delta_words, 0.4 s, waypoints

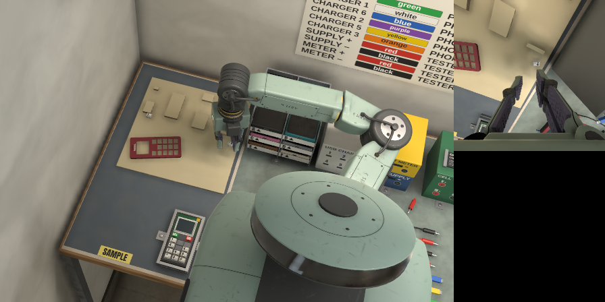R 81 1460 893, 0 100 -1, 98 0 18, 26. Base. Camera 1525, 5 86 51, 100 -5 0

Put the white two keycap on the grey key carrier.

R right 9 down 15 away 19 tipaway 0
